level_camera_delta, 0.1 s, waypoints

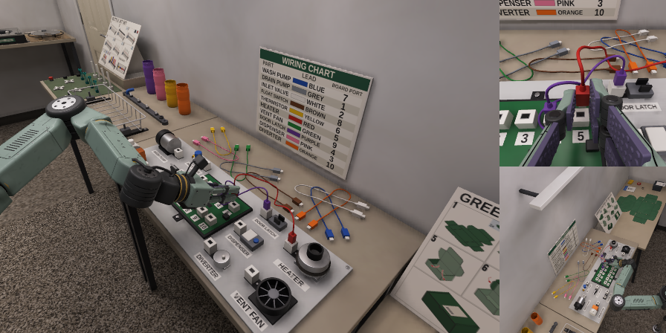R -42 492 597, 69 48 54, 62 -1 -78, 15. Base. Camera 1450, 2 57 82, 100 -3 0

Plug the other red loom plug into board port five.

R499508501499500500485 B500500500
